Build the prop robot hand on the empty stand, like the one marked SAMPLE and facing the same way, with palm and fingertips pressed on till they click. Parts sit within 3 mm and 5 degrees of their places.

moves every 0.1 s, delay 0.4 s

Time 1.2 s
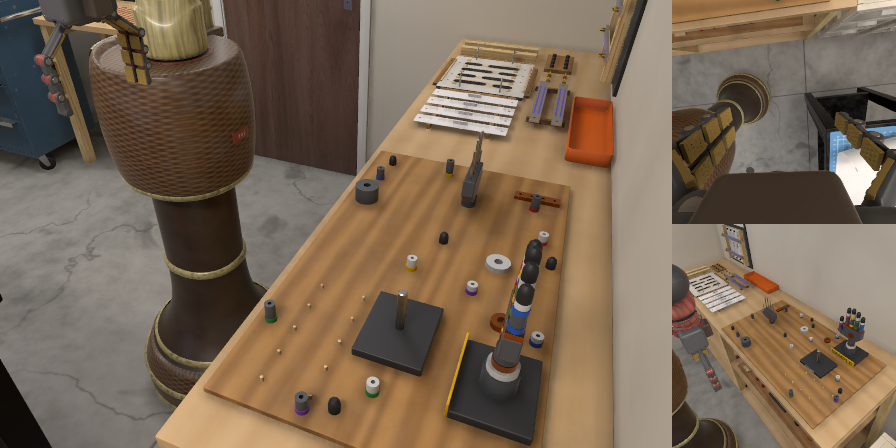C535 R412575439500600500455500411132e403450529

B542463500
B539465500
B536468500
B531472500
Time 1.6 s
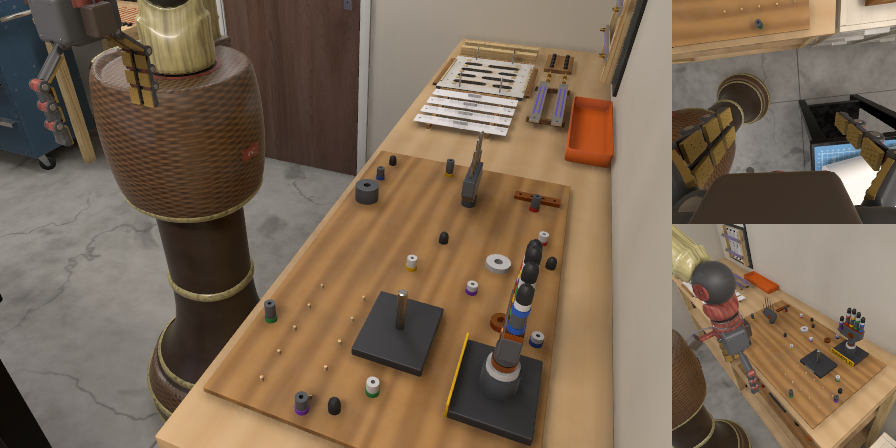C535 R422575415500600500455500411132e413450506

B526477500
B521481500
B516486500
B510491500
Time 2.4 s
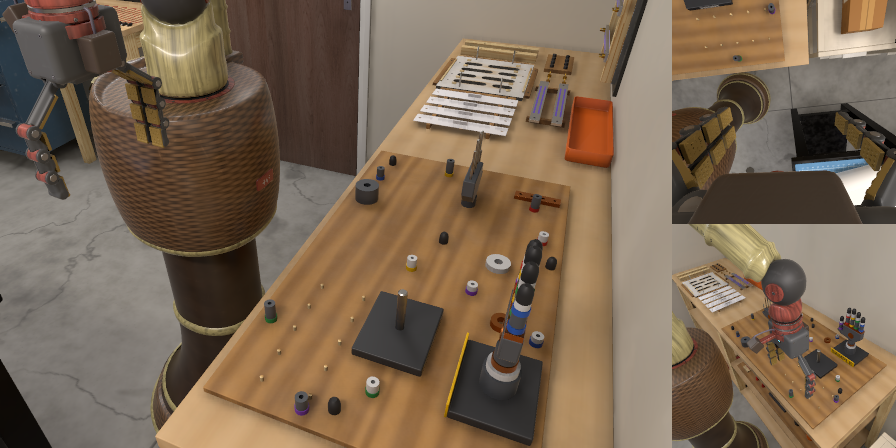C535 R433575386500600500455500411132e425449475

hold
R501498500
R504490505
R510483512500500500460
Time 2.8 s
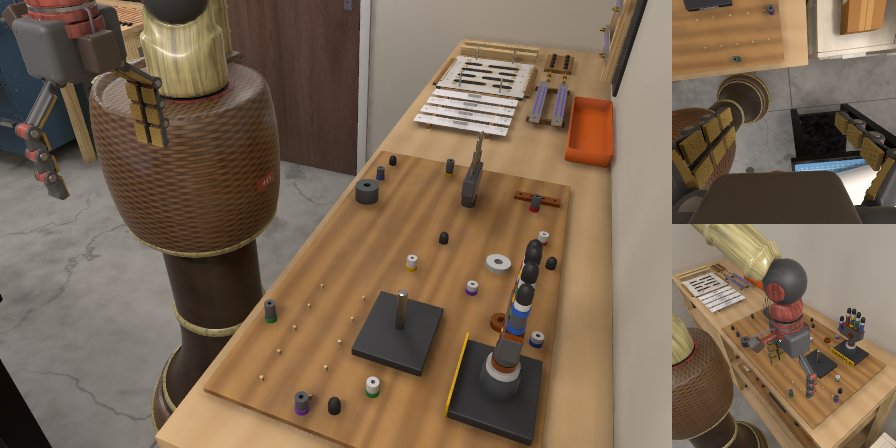C535 R433575386500600500455500411132e426450474

R521483524500500500460
R532489534500500500460
R538497541
R539503543500500499460
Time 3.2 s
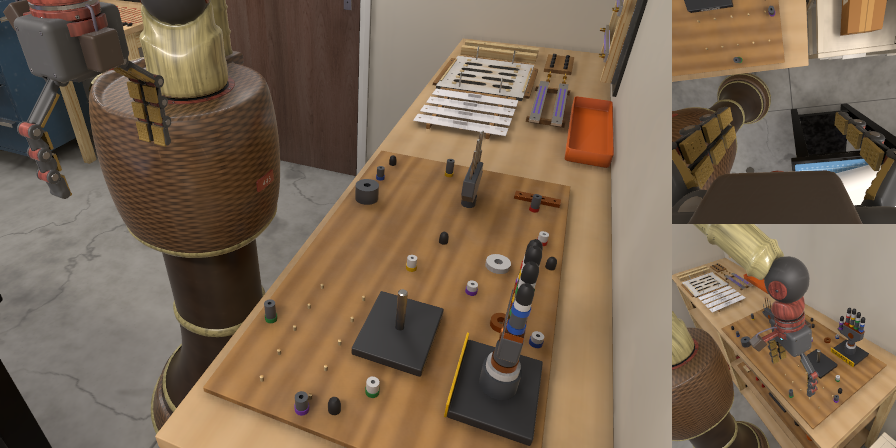C535 R435573386500600500455500411132e426449474

R537508544501500499460
R535511544501500499460
R534513545501500499465
R533514546
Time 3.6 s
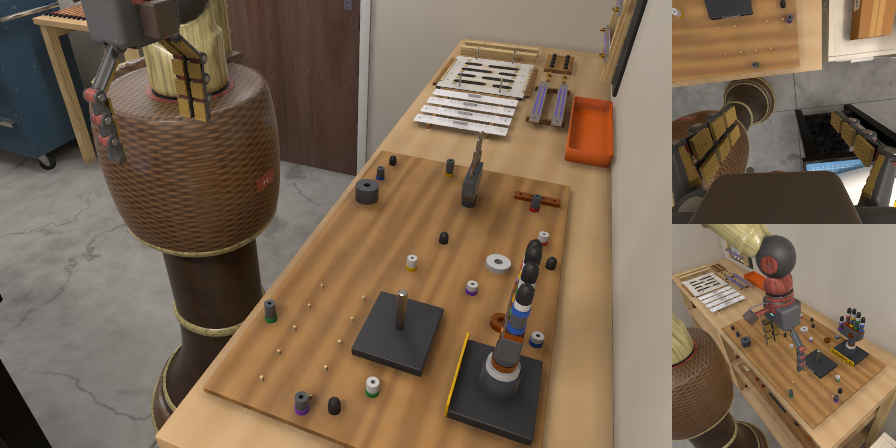C535 R448570400499600499455499411120e428446485

R533516546
R532518546
R531520546
R530521546
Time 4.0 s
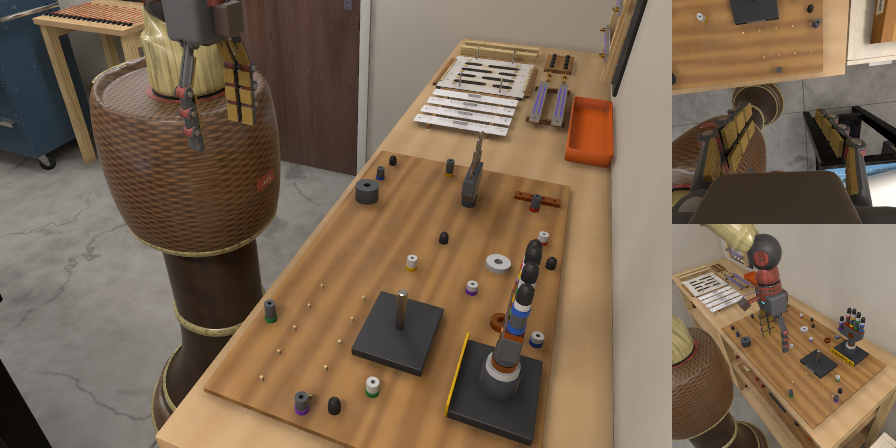C535 R462575418500600499455499411084e430445495

R529522545
R528523545
R527525546
R526526545
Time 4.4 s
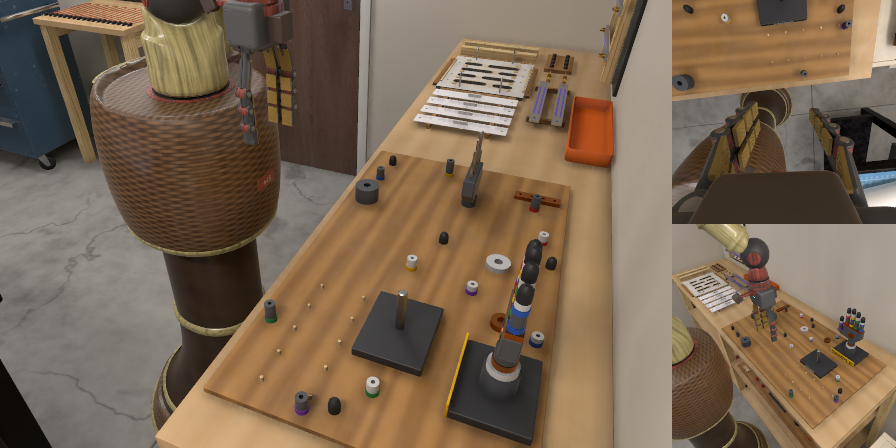C535 R475583436499600499455499411072e431445500

R525527545
R525527544
R524528544
R523530544
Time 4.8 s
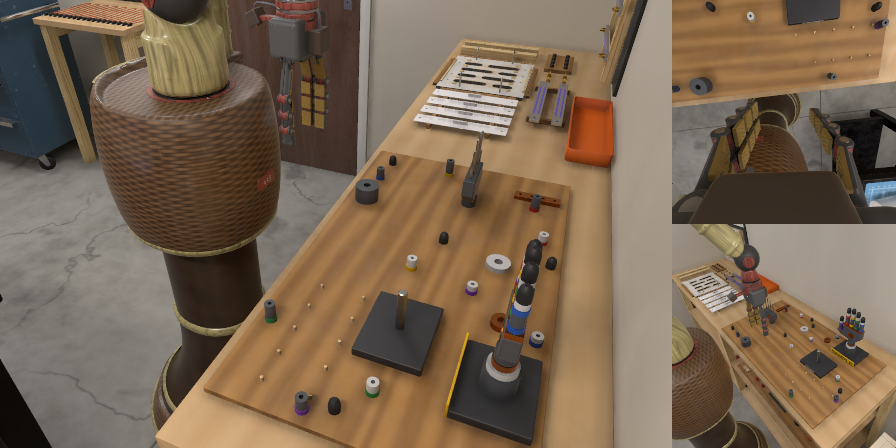C535 R487593455499600499455499411072e434446501

R522531544501500499500
R522532543
R521533543
R519534542
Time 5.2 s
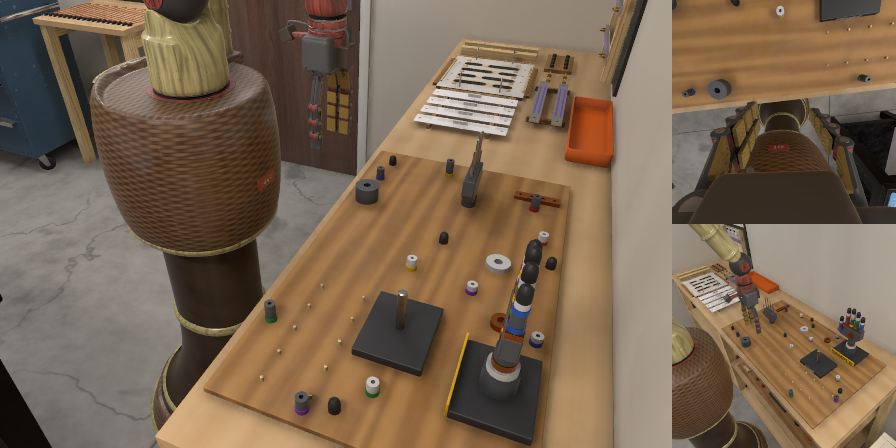C535 R497605473499600499455499411072e443449501

R518535541
R517537540
R516540538
R515540536
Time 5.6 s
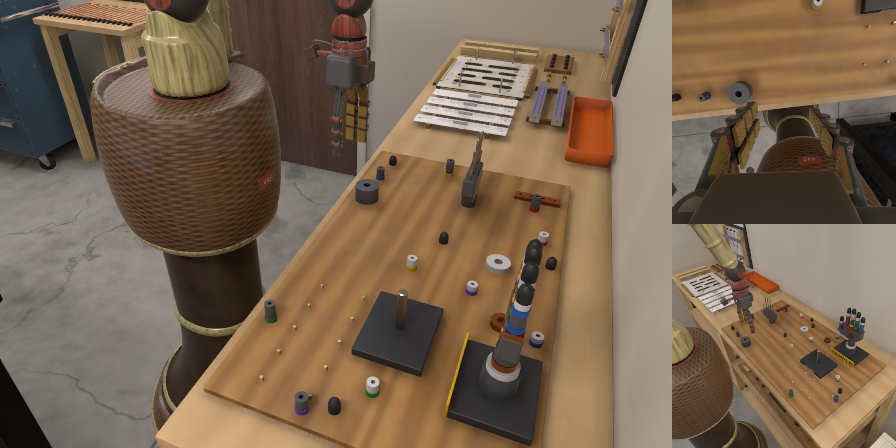C535 R506618491499600499455499411072e458456502

R511540530
R508537523
R504528513
R501519506
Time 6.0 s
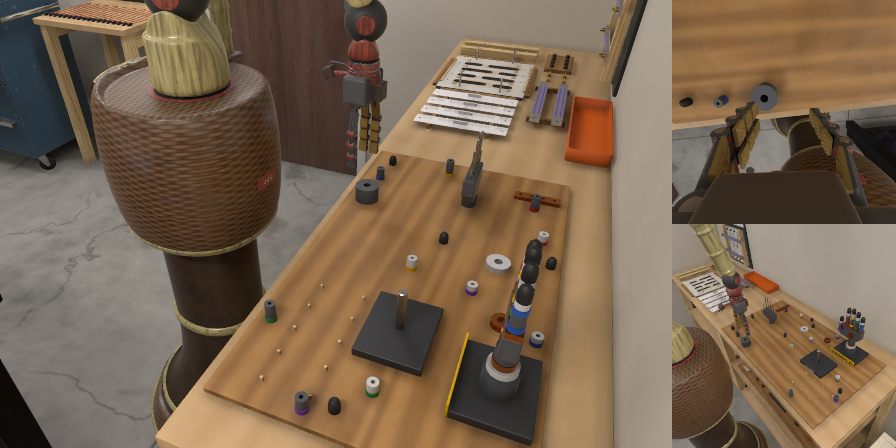C535 R513634507499600499455499411072e475466508

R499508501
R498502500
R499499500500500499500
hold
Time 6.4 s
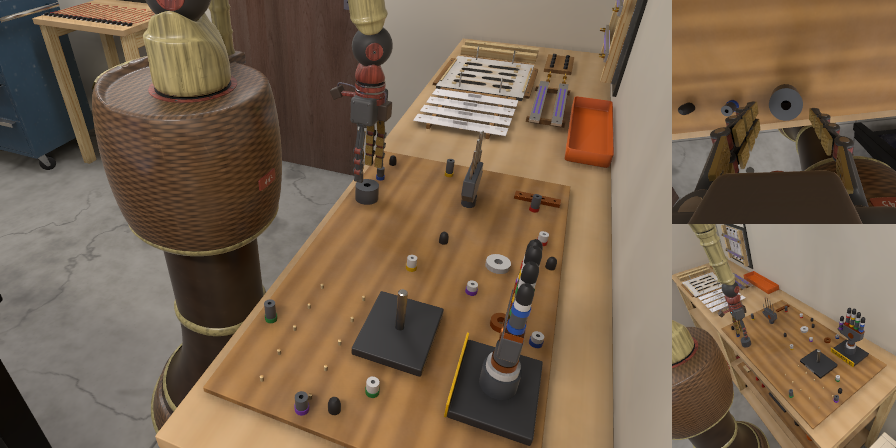C535 R517648515499600499455499411072e488477514

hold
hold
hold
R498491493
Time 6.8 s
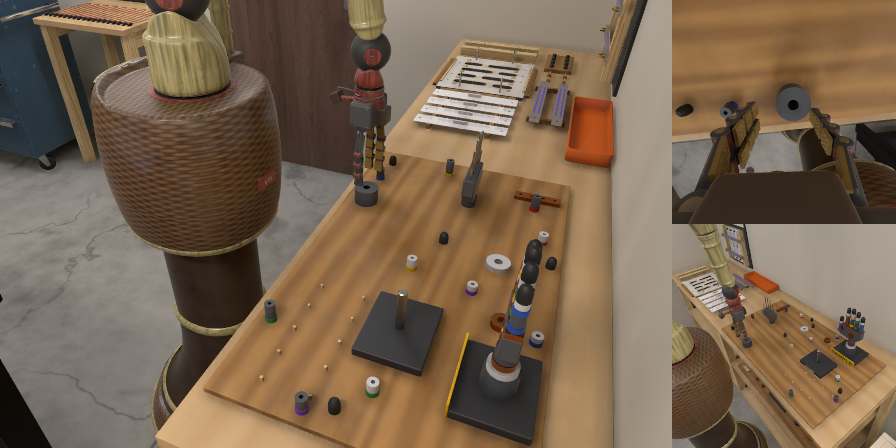C535 R517649515500600500455500411072e490480515

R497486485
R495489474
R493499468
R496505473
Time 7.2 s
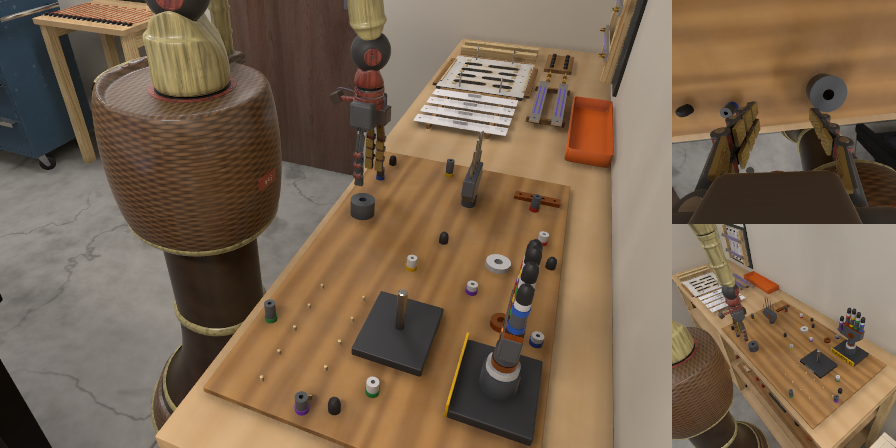C535 R517649515500600500455500411072e490480515

R498507483500500500500
R499505494
hold
R498499500
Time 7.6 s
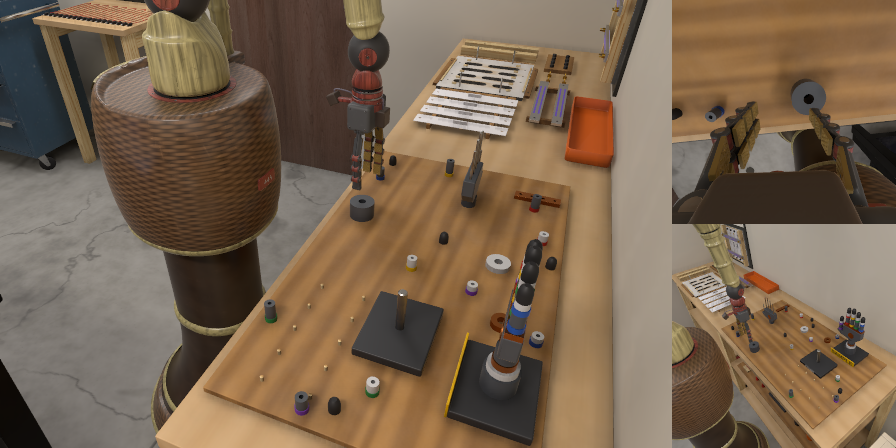C535 R515647505500600500455500411072e487477508

hold
hold
hold
R498497499
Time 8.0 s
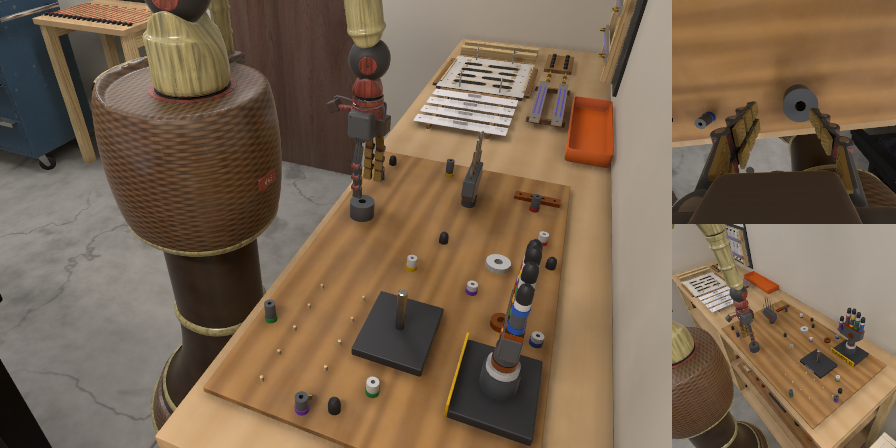C535 R516649502500600500455500411072e489479505

hold
hold
hold
hold
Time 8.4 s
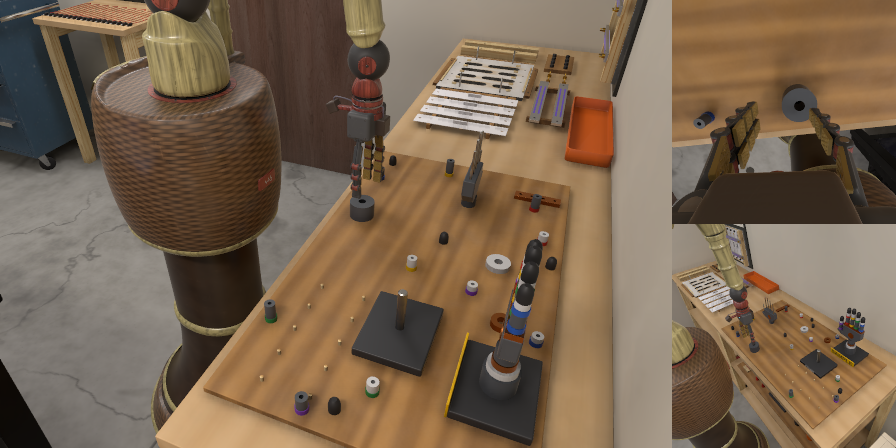C535 R515649502500600500455500411072e489479505

R498492497
R498487493
R496492487
R495501483
R496506486
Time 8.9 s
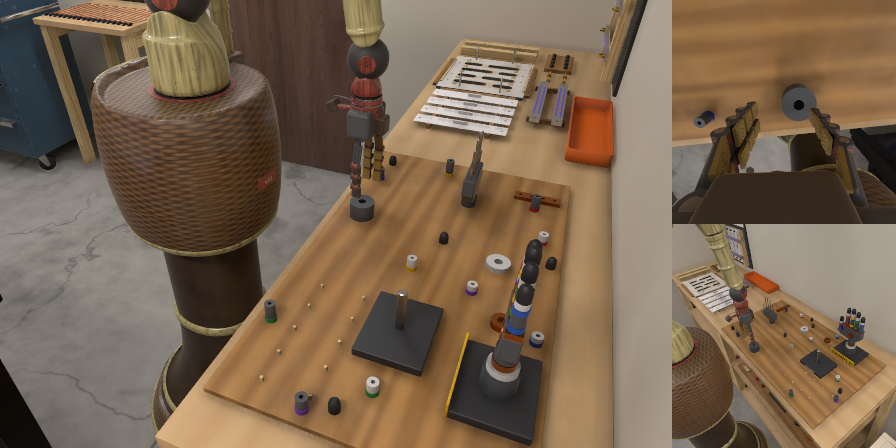C535 R515649502500600500455500411072e489479505

R498506492
R498504498
hold
hold
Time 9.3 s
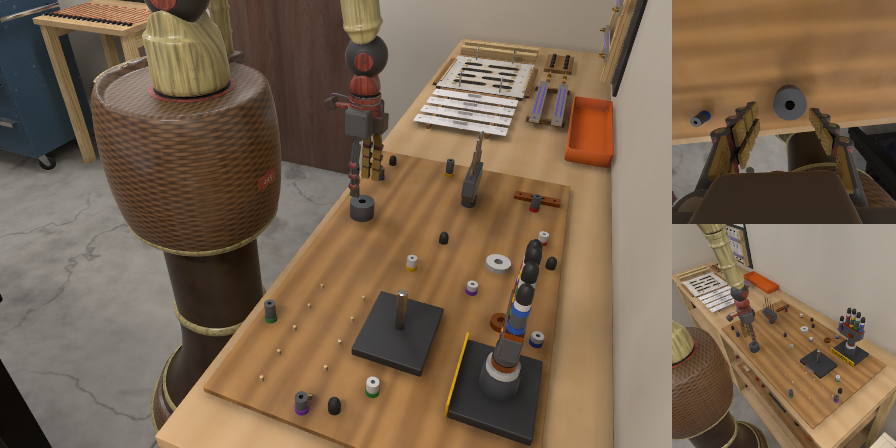C535 R514647498500600500455500411072e487477502

hold
hold
hold
R499506500
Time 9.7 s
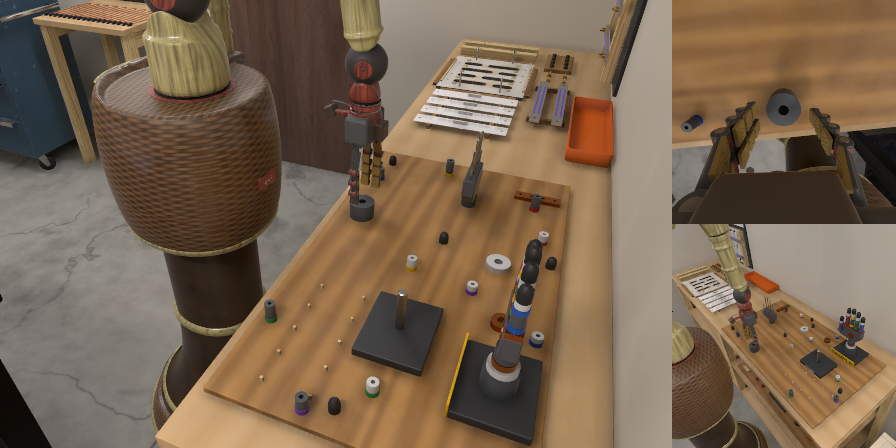C535 R514649496500600500455500411072e488479500

R499514500
R498520500
R499519499
R499514499
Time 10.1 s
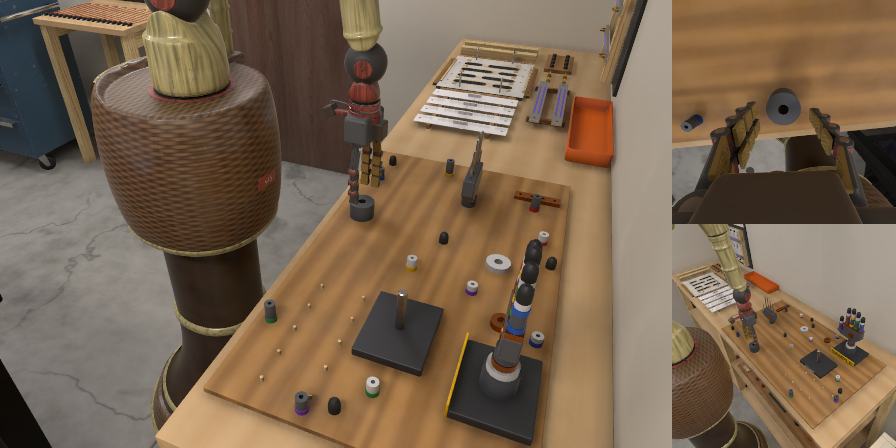C535 R514649496500600500455500411072e488479500

R498509500
hold
R498500500
hold
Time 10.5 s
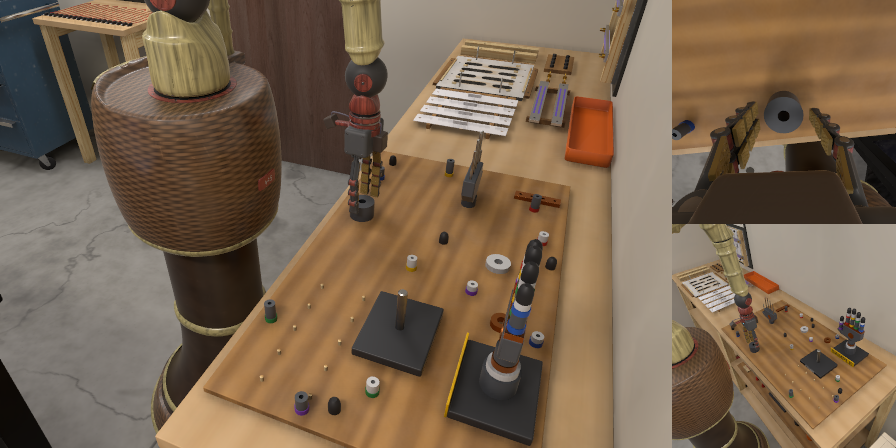C535 R514656496500600500455500411072e493485499

R499499499501500500477
hold
hold
R499498500
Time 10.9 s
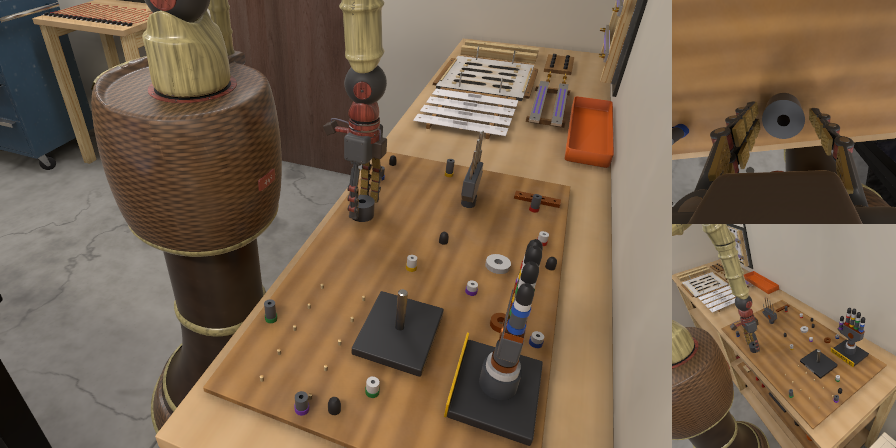C535 R514659496500600500455500411072e494487499

hold
hold
hold
hold
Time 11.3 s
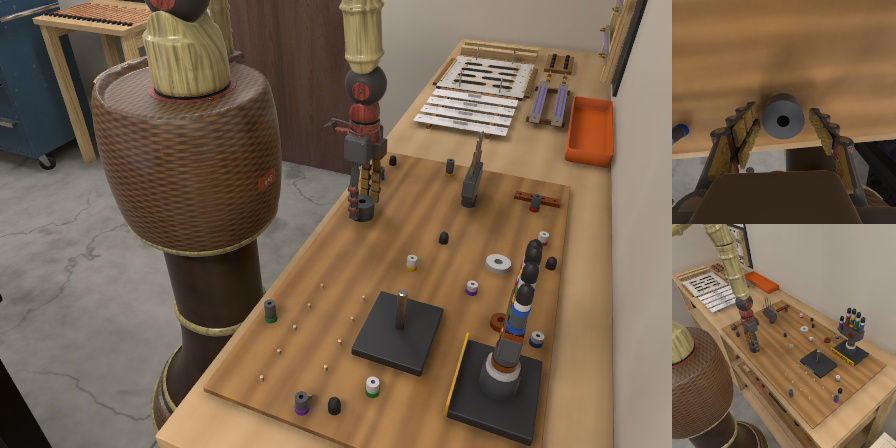C535 R514659496500600501455501411071e494488499

hold
hold
R499488496
R500478490
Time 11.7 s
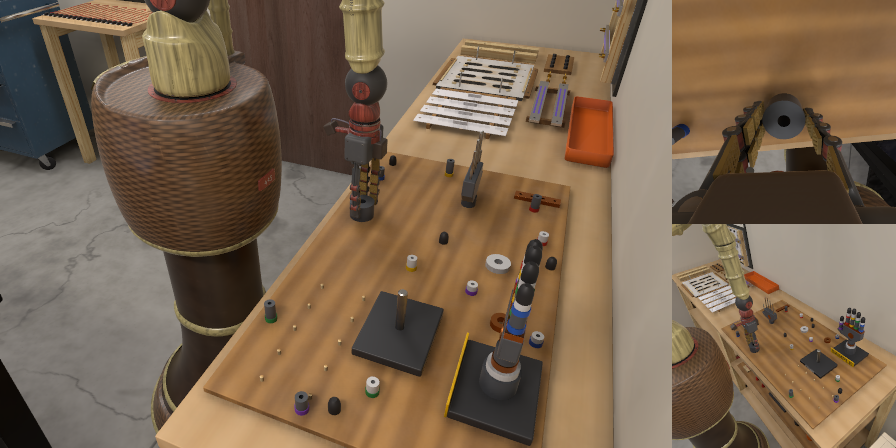C535 R514659496500600501455501411054e494488499

R502471476
R503471462
R505471451
R506473447
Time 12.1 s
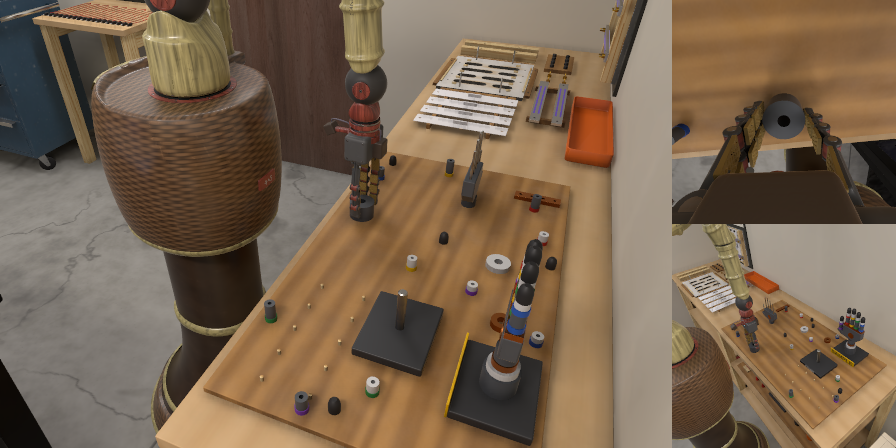C535 R514658495500600501455501411054e493487499

R507475446
R506477446
R506478445
R506479445
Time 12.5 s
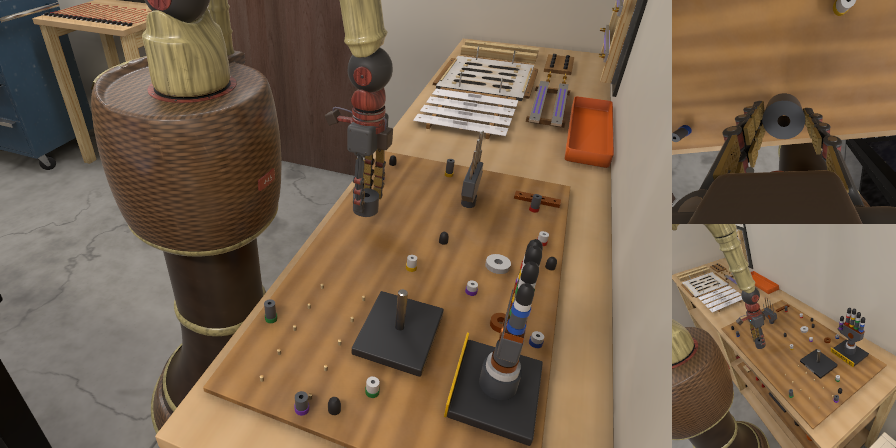C535 R516646482501600502455502411054e485478491

R507480444
R507482443
R506485443499501500500
R506488443
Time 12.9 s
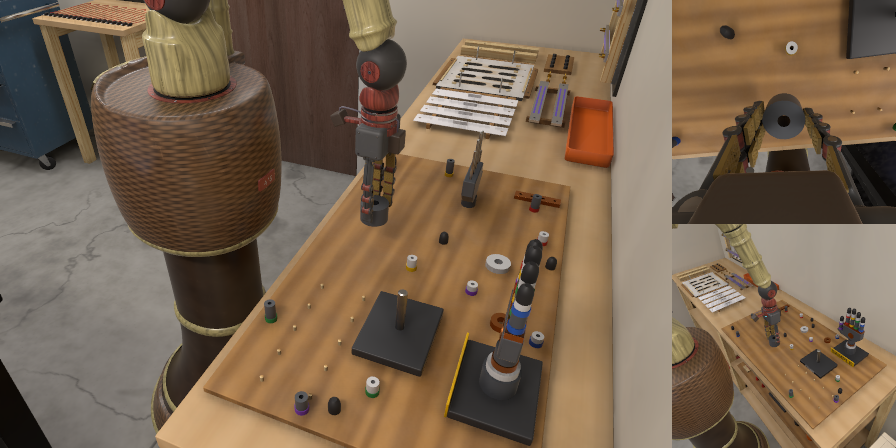C535 R519637460500600502455502411054e479474481

R506491443
R507494443
R507497448
R505501455
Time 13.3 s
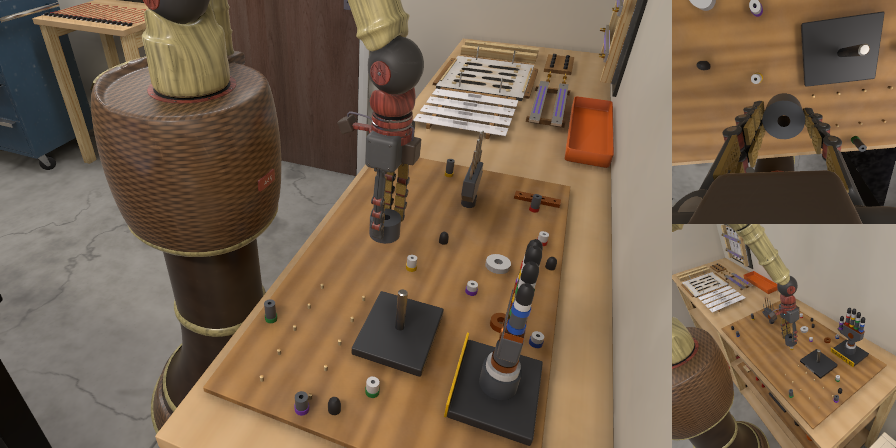C535 R523630437500600502455502411054e476474471

R503501468
R502500481
R501498492
hold
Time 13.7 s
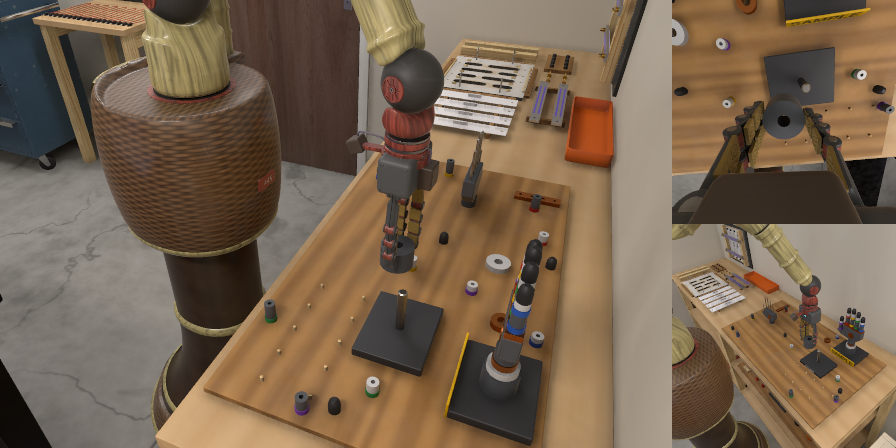C535 R526628414500600502454502411054e477479460

hold
hold
R499499501
hold
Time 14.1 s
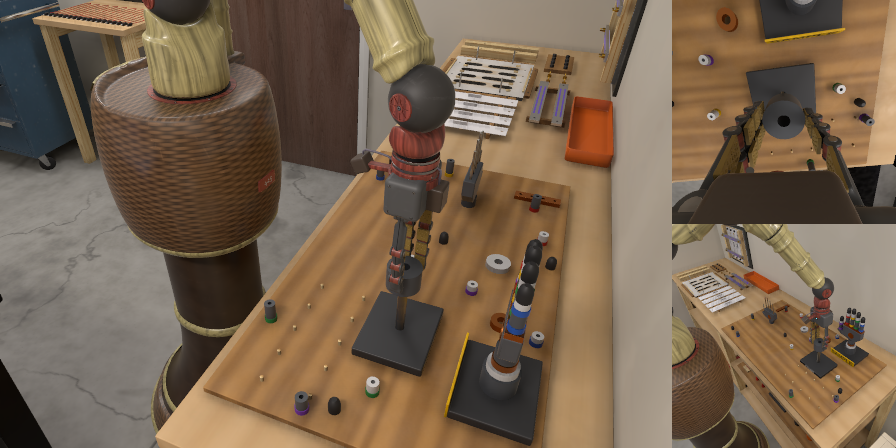C535 R527629404500600501454501411054e478483455

R499498502
R499498503
hold
hold
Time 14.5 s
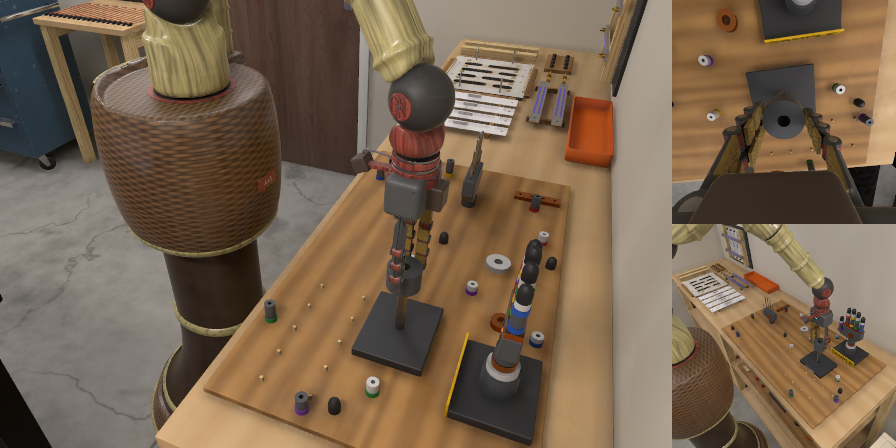C535 R527629404500600501454501411054e478483455

hold
R501503502
R501508503
R500509503
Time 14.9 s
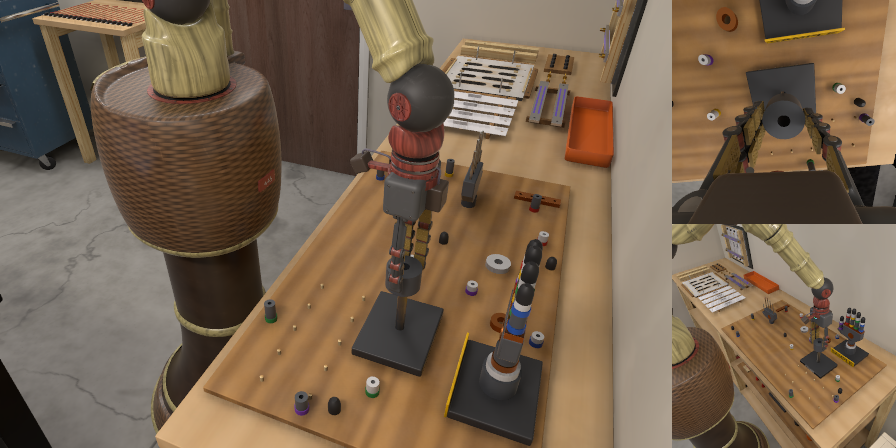C535 R527629405500600501454501411054e478482455

R500507502
R499505502
R499504502
R499504501
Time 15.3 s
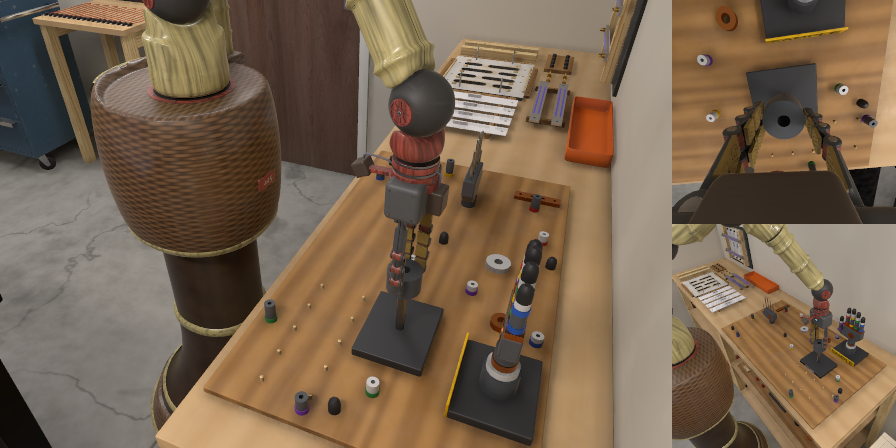C535 R528632405500600501454501411054e479484455

R499504501
R499503501
hold
hold
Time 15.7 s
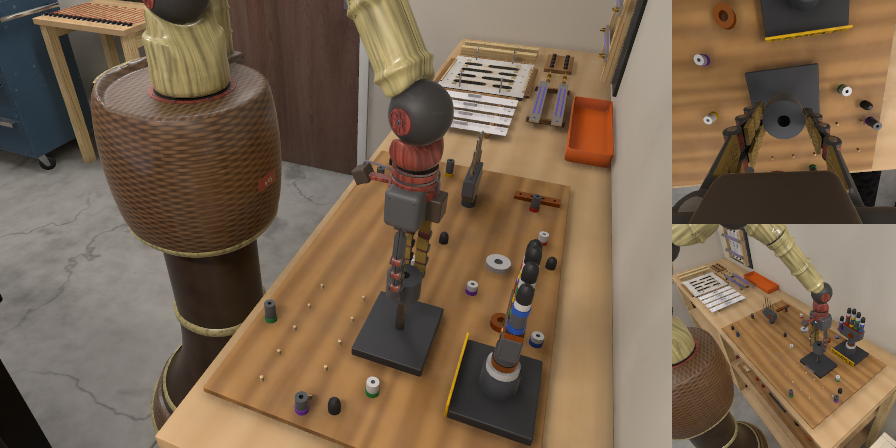C535 R528634405500600501454501411054e480486454

hold
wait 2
R500497501
hold
hold
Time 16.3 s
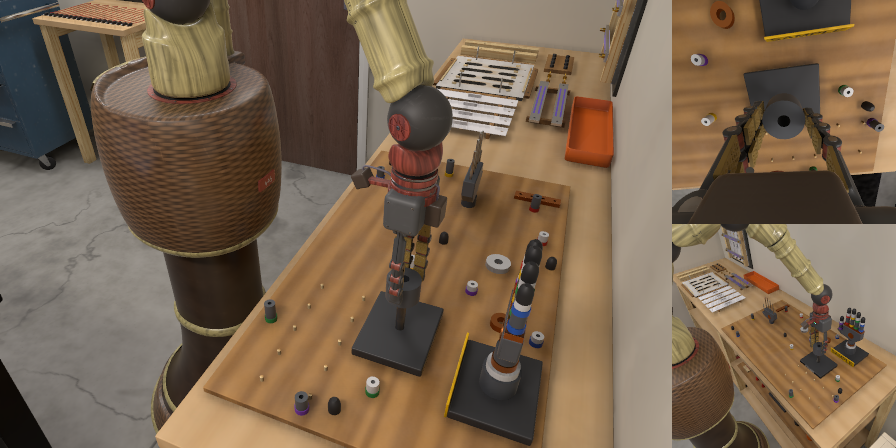C535 R528636405500600501454501411054e480487453

hold
R499506502
R499516502
R499526502
R500529501
R500528501
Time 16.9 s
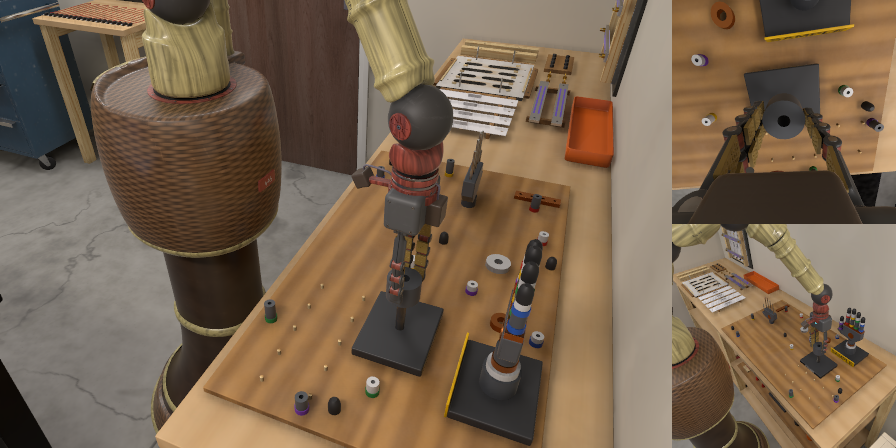C535 R528636405501600501454501411054e480487453

R499525501
R499517501
R499510502500500500512
R500503501
